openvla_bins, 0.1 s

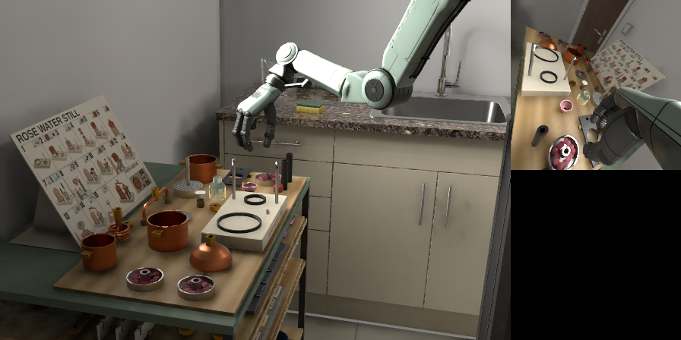R 6 -76 1770, 0 95 32, -87 16 -46, 40, tips 20 26 149, 30 85 150, 8 86 150, -14 48 80. Base. Camera 1504, 1 -94 -33

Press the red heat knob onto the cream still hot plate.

132 132 125 127 115 122 89 128 128 128 128 128 128 128 128 128 128 128 128 128 128 128
